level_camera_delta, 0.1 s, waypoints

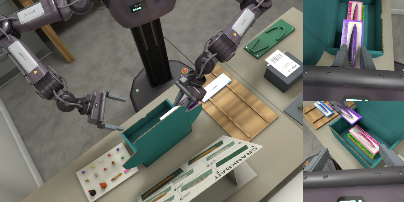R -275 900 405, 79 61 -2, -3 0 -100, 110. L -57 950 440, -52 74 -43, -60 4 80, 29. Base. Camera 1067, -16 88 44, 98 17 0

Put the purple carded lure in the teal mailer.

R500500501501499500500 L458500469500500500497 B500500500
